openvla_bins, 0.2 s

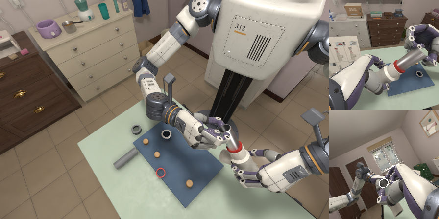R 162 56 402, 99 16 -1, -8 46 -88, 19, tips 17 22 106, 17 69 107, 6 44 74, -9 40 66, -21 39 59. L 219 145 440, -31 7 95, 67 -69 27, 44, tips 11 -17 124, 24 -76 125, 6 -77 126, -10 -42 56, -22 -41 51. Base. Camera 1529, -4 -56 -83

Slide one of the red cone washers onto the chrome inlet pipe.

131 132 130 129 129 125 39 128 126 129 127 132 129 128 128 130 128 128 130 128 128 130 128 128 128 128 128 128 77 128 128 128 128 128 128 128 128 128 128 128 128 128 128 128 128 128 128
